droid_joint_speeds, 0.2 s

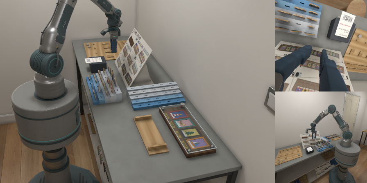R joints -48 28 101 8 45 39, 393 436 202, -1 13 -99, -7 99 13, 29. Torso joints 194. Base. Camera 278 -1373 974, 14 84 -52, 99 -14 3

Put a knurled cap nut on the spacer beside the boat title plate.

[-0.45, 0.30, -0.39, -0.07, 0.05, 0.49, 0.67, 0.000, 0.000, 0.000, 0.00]
